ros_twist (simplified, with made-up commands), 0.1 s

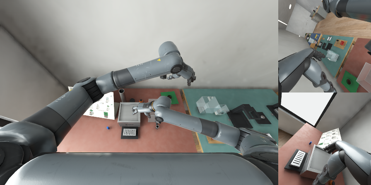R 387 -16 288, 2 6 -100, 28 96 6, 96, tips 17 -12 122, 29 106 123, 6 107 125, -13 40 71. L 503 -233 521, 35 -10 -93, 29 96 1, 96, tips 17 13 122, 29 -106 123, 6 -107 125, -18 -107 121. Base. Head 0 55. Camera 122 0 938, 57 0 -82, 0 -100 0

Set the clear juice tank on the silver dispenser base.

right_twist: {linear: {x: -0.008, y: -0.062, z: -0.010}, angular: {x: 0.00, y: -0.07, z: 0.09}}
right_gripper: {position: 0.092}
right_thumb: {thumb_x: -0.008, thumb_y: 0.060, thumb_z: 0.010}
right_index: {index_x: -0.010, index_y: -0.050, index_z: 0.010}
right_middle: {middle_x: 0.000, middle_y: -0.069, middle_z: -0.001}
right_ring: {ring_x: 0.000, ring_y: 0.000, ring_z: 0.000}
left_twist: {linear: {x: 0.011, y: 0.070, z: -0.013}, angular: {x: 0.00, y: 0.02, z: 0.09}}
left_gripper: {position: 0.093}
left_thumb: {thumb_x: 0.000, thumb_y: -0.050, thumb_z: 0.020}
left_index: {index_x: -0.010, index_y: 0.050, index_z: 0.010}
left_middle: {middle_x: 0.000, middle_y: 0.060, middle_z: 0.000}
left_ring: {ring_x: 0.010, ring_y: 0.060, ring_z: 0.000}
cmd_vel: {linear: {x: 0.000, y: 0.000}, angular: {z: 0.00}}
head: {pan: 0.00, tilt: 0.00}
